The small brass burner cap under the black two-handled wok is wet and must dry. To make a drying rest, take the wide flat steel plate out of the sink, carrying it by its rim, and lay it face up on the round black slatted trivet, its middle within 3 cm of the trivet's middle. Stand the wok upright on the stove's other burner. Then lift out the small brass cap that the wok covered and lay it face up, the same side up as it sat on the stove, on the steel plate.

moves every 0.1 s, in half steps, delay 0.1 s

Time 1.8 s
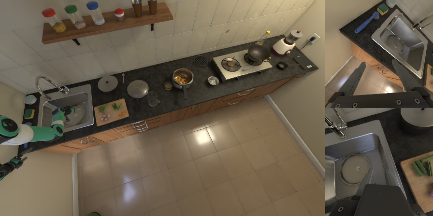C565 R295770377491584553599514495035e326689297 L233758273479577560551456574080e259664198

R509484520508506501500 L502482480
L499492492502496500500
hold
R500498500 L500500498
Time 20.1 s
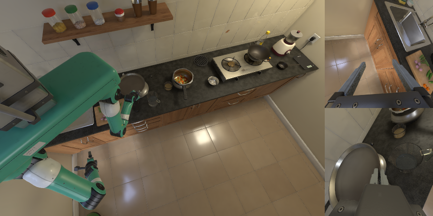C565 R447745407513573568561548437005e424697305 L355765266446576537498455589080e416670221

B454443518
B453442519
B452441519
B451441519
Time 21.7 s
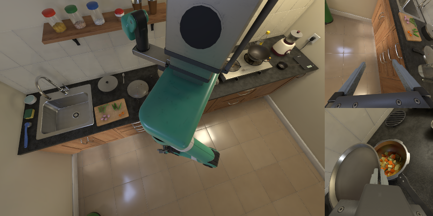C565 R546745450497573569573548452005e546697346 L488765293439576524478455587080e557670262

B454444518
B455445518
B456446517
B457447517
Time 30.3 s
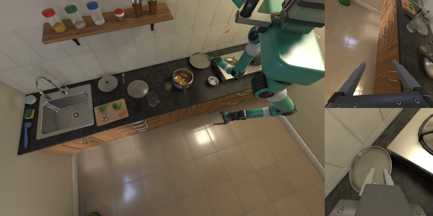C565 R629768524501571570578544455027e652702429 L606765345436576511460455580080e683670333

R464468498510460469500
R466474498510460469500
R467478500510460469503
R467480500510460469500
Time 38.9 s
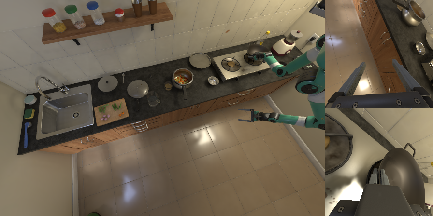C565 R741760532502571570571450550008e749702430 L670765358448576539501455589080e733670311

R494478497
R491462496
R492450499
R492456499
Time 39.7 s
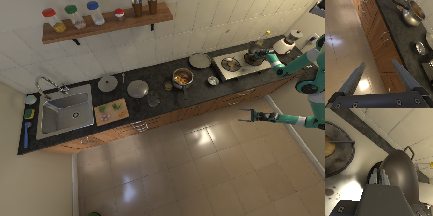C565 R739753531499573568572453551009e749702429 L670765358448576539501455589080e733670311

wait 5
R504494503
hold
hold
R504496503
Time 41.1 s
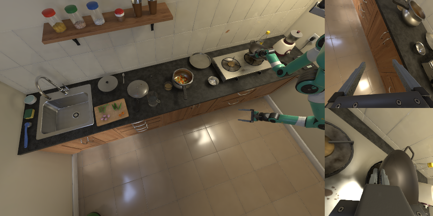C565 R740752531501572569571451551009e749702429 L670765358448576539501455589080e733670311

R461500469509476483500
R438502452510466479500
R421506441510458479500
R404504434509456481500
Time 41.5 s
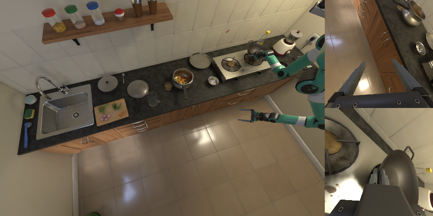C565 R735753527498571571563446556009e749703425 L670765358448576539501455589080e733670311

R390504431509454483500
R381502430506456489500
R376500431505458493500
R374500431503460494500
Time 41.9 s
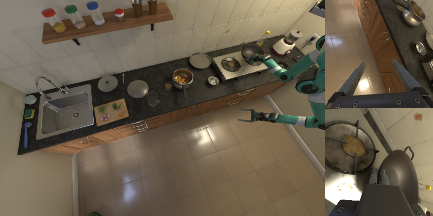C565 R719754517486569571544440567009e752702418 L670765358448576539501455589080e733670311

R374502433503460496500
R374504435503462496500
R379508438503462496500
R396510447505468497500
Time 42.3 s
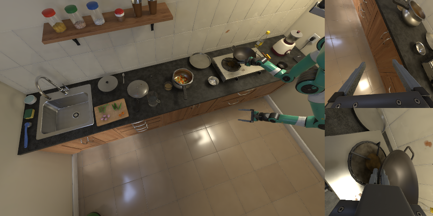C565 R699755506471570566528440575009e753702418 L670765358448576539501455589080e733670311

R418514459505474497500
R446518474505484497500
R470522486504490499500
R489522496
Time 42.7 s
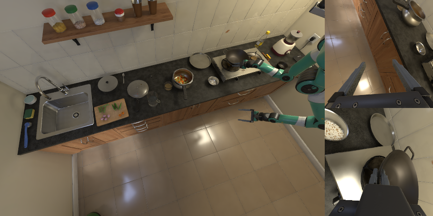C565 R684758498462570560515441579009e752703420 L670765358448576539501455589080e733670311

R498520500
hold
hold
hold
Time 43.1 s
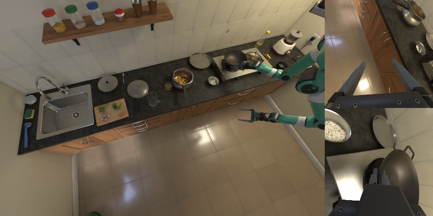C565 R682761497460569560514440578008e751702421 L670765358448576539501455589080e733670311

R502506502
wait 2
R500496500503500496500
hold
R500496500503500496500
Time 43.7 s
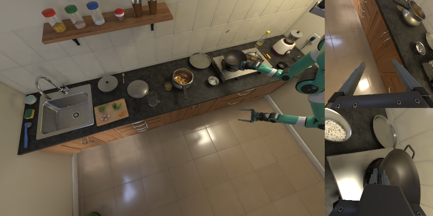C565 R682761497460569560514439578008e751703421 L670765358448576539501455589080e733670311

hold
R500496500503500496500
hold
hold
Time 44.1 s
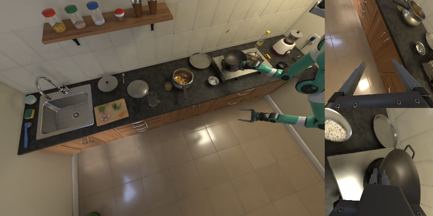C565 R682761497461570560513440579008e751703421 L670765358448576539501455589080e733670311

hold
R502496500505500497522
R502500502502500502500
hold
hold
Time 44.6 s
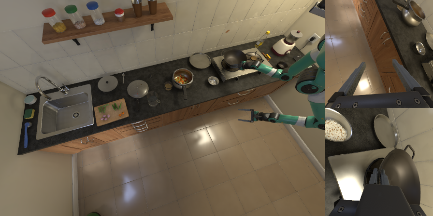C565 R682761497461570560513440579012e751703422 L670765358448576539501455589080e733670311

R502502498502500500505
R508494491504500503500
R516482479505500507500
R528466467508502510500
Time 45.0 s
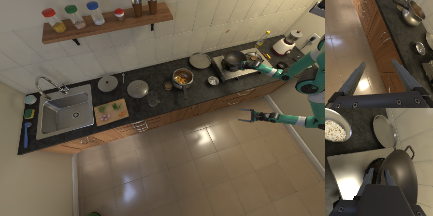C565 R682760497460569560514440578032e751703421 L670765358448576539501455589080e733670311

R536452456510504512506
R544446459507510516500
R550450468502520521503
R554458483495530526500
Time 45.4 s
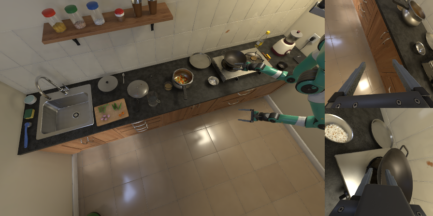C565 R687754491458564564519437576038e760702414 L670765358448576539501455589080e733670311

R556466494491536529503
R557472500488538530500
R557474502488538530503
R555476502488538530500
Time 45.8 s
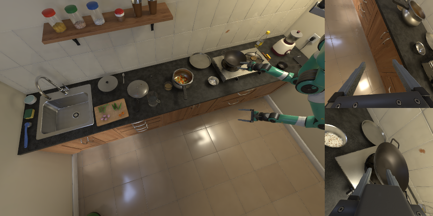C565 R696748489460561569540444573044e767699409 L670765358448576539501455589080e733670311

R555476502486538530500
R555476502486538530500
R554476504486538530506
R556478504487538528500
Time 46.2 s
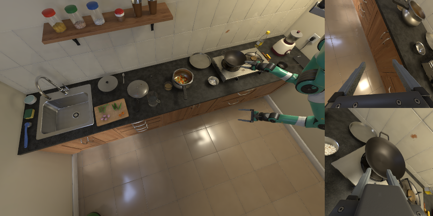C565 R704744489465560572563458566047e770697404 L670765358448576539501455589080e733670311

R556478504489538528503
R556478504488538530500
R558480506488538530505
R563482513486538530500
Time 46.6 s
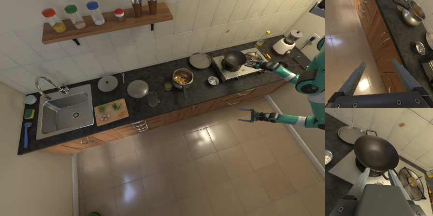C565 R713741490470560575581474553056e771696398 L670765358448576539501455589080e733670311

R567486520487538528504
R577492534487538526500
R584502552488536524504
R588514575490530521500
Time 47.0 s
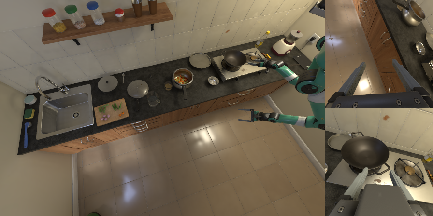C565 R723739492476561575593491537065e766695392 L670765358448576539501455589080e733670311

R589528593494520513505
R589538605497512506500
R588542611498508502504
R587544613
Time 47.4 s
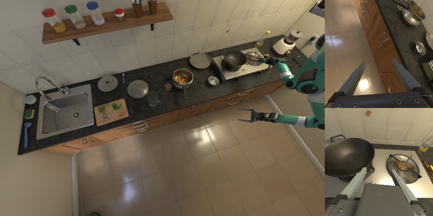C565 R737742505480563575597501524074e751699398 L670765358448576539502455589080e733670311

R585546613496504499503
R584552607494502497500
R582558598491500496500
R578564583485496495500
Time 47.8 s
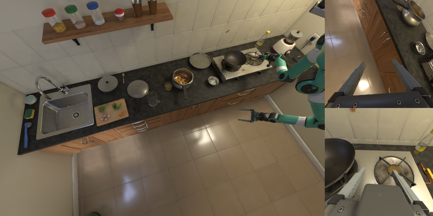C565 R750750523482564575597502522080e749702418 L670765358448576539502455589080e733670311

R573570568481494494500
R564566550481492494500
R549554535483492495500
R535538521487494496500
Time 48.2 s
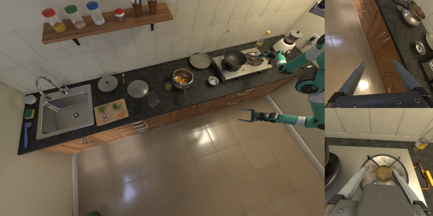C565 R761760535481570569597501525080e755701437 L670765358448576539502455589080e733670311

R522524512
R513514506
hold
hold
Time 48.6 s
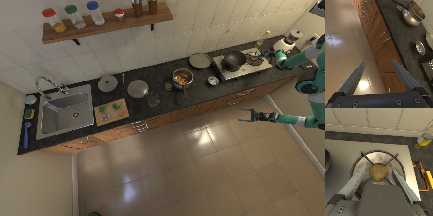C565 R766765538481574564596501528080e759699445 L670765358448576539502455589080e733670311

hold
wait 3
R498500498
hold
hold
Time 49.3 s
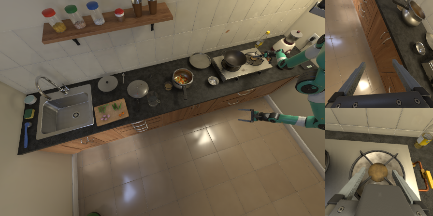C565 R766766538481574564596501527080e759698445 L670765358448576539501455589080e733670311

hold
R500504502498500500500
R496516509487500496500
R491528519477500492500
R490534521475500491500
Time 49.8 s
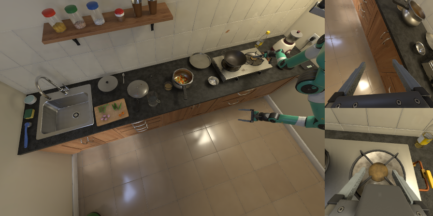C565 R766766538481576563596501527080e759698446 L670765358448576539501455589080e733670311

R493534515481500493500
R497534508
R497532504
R500524502
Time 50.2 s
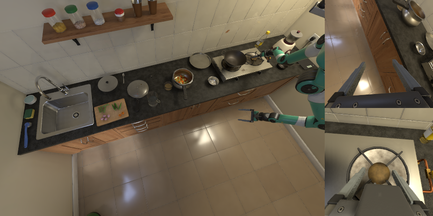C565 R765772541484583554596500527080e759695455 L670765358448576539502455589080e733670311

hold
hold
hold
hold
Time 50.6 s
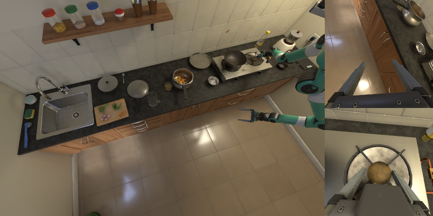C565 R764775541485583553596500527080e760693457 L670765358448576539501455589080e733670311

R502498502
R502498502500500500460
R502498502500500500460
R502500502500500500460
R502500500500500500490
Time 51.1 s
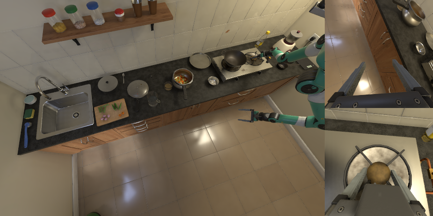C565 R765774542485583553596500527072e760693457 L670765358448576539501455589080e733670311

R502498500500500500490
R500494500500500500490
R500488500
R496488501
R490492500
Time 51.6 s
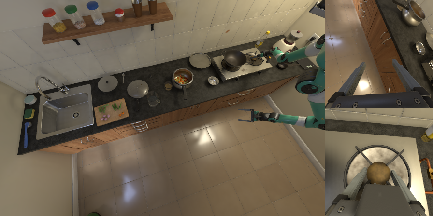C565 R765774542485583553596500527071e760693457 L670765358448576539501455589080e733670311

R474496495
R459498491
R446496486
R440496483
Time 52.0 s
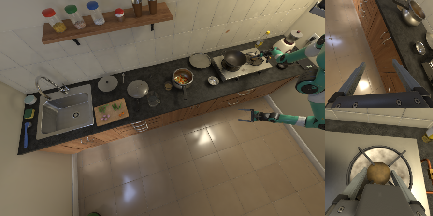C565 R762773541485583553596500527071e758695455 L670765358448576539501455589080e733670311

R440496483
R442492483
R446482484502498502500
R456472484504498503500
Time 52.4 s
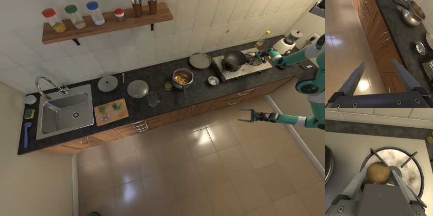C565 R753773538485583553596500527071e754697450 L670765358448576539501455589080e733670311

R468458486508500503500
R481438491512502502500
R501416494522510504500
R519396495530514505500
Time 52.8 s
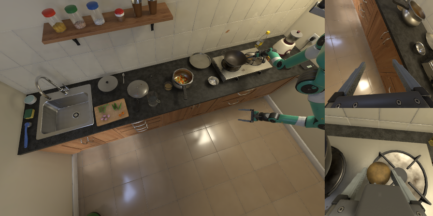C565 R747767536484581556596500527071e752700443 L670765358448576539501455589080e733670311

R533382496535520508500
R540376495539520509500
R535390496535520506500
R529412497530516505500
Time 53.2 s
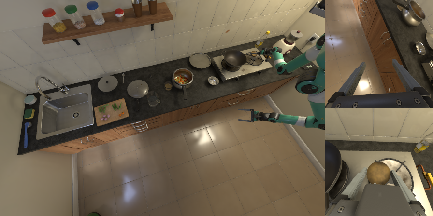C565 R750750535487570570598500519071e751702432 L670765358448576539501455589080e733670311

R518444499
hold
hold
hold
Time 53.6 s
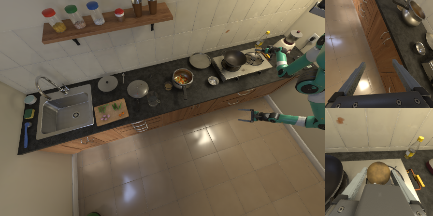C565 R754739535490561579599500512071e751702426 L670765358448576539501455589080e733670311

hold
B500501501
B503506510
B509516526
B514528544
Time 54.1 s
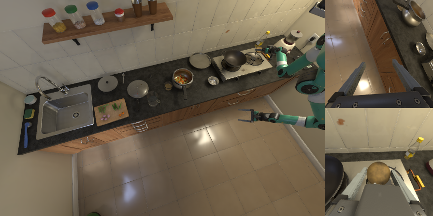C565 R753738535490560579599500513071e750702426 L670765357447576539501455589080e733670311

B518537557
B519542564
R500498500502500500500 B519542565
R500500498 B518538559
